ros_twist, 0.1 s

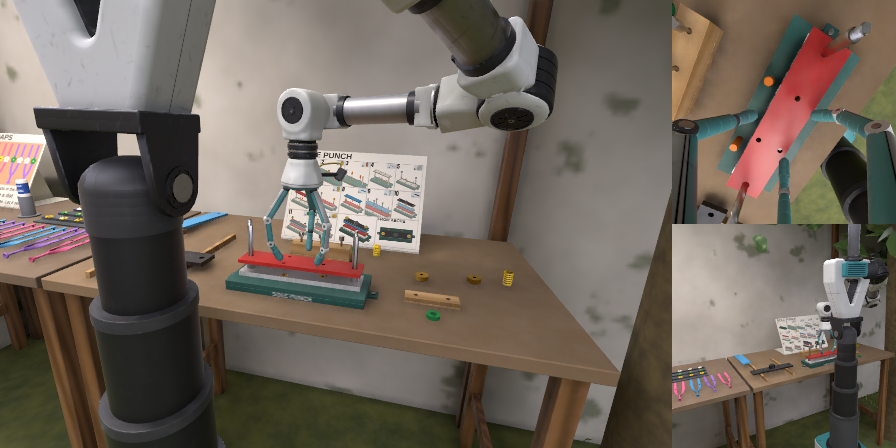R 320 -98 81, 0 0 -100, -100 -3 0, 80, tips 0 -47 200, 40 23 199, -40 23 199. Base. Camera -311 -327 351, 93 23 -29, 25 -97 4

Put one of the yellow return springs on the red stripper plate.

twist: {linear: {x: 0.211, y: -0.121, z: 0.033}, angular: {x: 0.00, y: 0.00, z: 0.00}}
gripper: {position: 0.060}
thumb: {thumb_x: 0.000, thumb_y: 0.047, thumb_z: 0.000}
index: {index_x: -0.038, index_y: -0.022, index_z: 0.000}
middle: {middle_x: 0.030, middle_y: -0.023, middle_z: 0.000}
cmd_vel: {linear: {x: 0.000, y: 0.000}, angular: {z: 0.00}}
